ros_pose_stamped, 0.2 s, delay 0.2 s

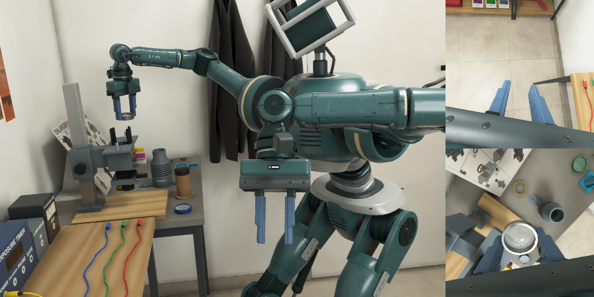R 375 -579 295, 2 -7 -100, -94 -35 1, 54. L 497 354 239, 36 35 -87, 70 -71 0, 32. Base. Camera 884 834 562, -51 -81 -27, -83 55 -7
right_pose: {position: {x: 0.3750, y: -0.5790, z: 0.2952}, orientation: {x: 0.822, y: -0.568, z: 0.029, w: 0.025}}
right_gripper: {position: 0.0545}
left_pose: {position: {x: 0.4966, y: 0.3542, z: 0.2387}, orientation: {x: -0.895, y: -0.366, z: -0.238, w: 0.096}}
left_gripper: {position: 0.0318}
base: {forward: 0.0000, left: 0.0000, turn_left: 0.000}

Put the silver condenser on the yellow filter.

right_pose: {position: {x: 0.4264, y: -0.5048, z: 0.3171}, orientation: {x: 0.897, y: -0.441, z: 0.013, w: 0.007}}
right_gripper: {position: 0.0452}
left_pose: {position: {x: 0.4965, y: 0.3542, z: 0.2384}, orientation: {x: -0.894, y: -0.366, z: -0.239, w: 0.096}}
